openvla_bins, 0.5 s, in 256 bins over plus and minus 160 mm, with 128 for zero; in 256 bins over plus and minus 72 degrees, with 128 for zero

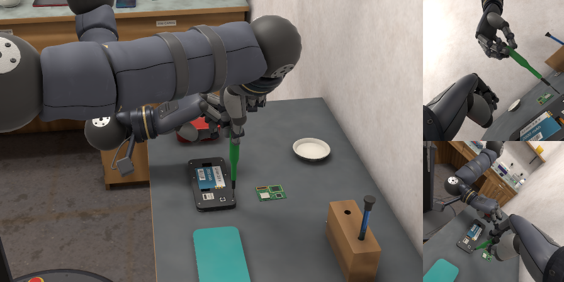R 35 -14 854, 0 81 59, -20 -58 79, 7, tips 15 34 124, 24 54 126, 6 57 125, -10 43 56, -22 42 51. L 36 -23 984, 85 30 43, -50 68 53, 0, tips 21 -44 80, 18 -48 125, 6 -43 74, -10 -40 67, -22 -39 60. Base. Camera 1489, -1 -83 -56

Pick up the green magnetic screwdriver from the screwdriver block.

128 128 128 128 92 104 0 128 128 128 128 128 128 128 128 128 128 128 128 128 128 128 128 128 128 128 128 128 0 128 128 128 128 128 128 128 128 128 128 128 128 128 128 128 128 128 128
